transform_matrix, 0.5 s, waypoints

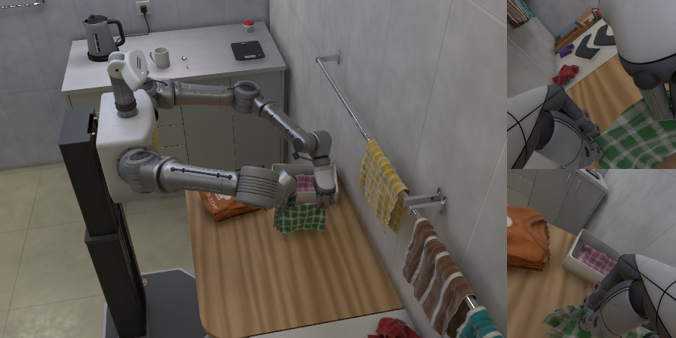R 550 -119 140, 1 0 -100, 38 93 0, 0, tips 17 38 135, 26 52 135, 3 53 135, -12 51 131. L 682 -135 139, 0 0 -100, -4 100 0, 0, tips 17 -41 134, 26 -56 136, 7 -56 135, -12 -51 131. Base. Camera 240 -1406 1400, 12 76 -63, 98 -18 -3
right matrix: -0.925 0.380 0.006 0.550 0.380 0.925 0.000 -0.119 -0.006 0.002 -1.000 0.140; gripper: 0.000; thumb: 0.017 0.038 0.135; index: 0.026 0.052 0.135; middle: 0.003 0.053 0.135; ring: -0.012 0.051 0.131
left matrix: -0.999 -0.036 -0.001 0.682 -0.036 0.999 0.000 -0.135 0.001 0.000 -1.000 0.139; gripper: 0.000; thumb: 0.017 -0.041 0.134; index: 0.026 -0.056 0.136; middle: 0.007 -0.056 0.135; ring: -0.012 -0.051 0.131
base: 0.000 0.000 0.000

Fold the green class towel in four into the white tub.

right matrix: -0.917 0.399 0.001 0.551 0.399 0.917 0.001 -0.105 0.000 0.001 -1.000 0.138; thumb: 0.022 0.074 0.118; index: 0.019 0.033 0.126; middle: 0.005 0.043 0.130; ring: -0.012 0.048 0.129
left matrix: -0.999 -0.037 0.001 0.686 -0.037 0.999 0.001 -0.122 -0.001 0.001 -1.000 0.139; thumb: 0.021 -0.074 0.118; index: 0.021 -0.035 0.126; middle: 0.006 -0.045 0.130; ring: -0.012 -0.052 0.131
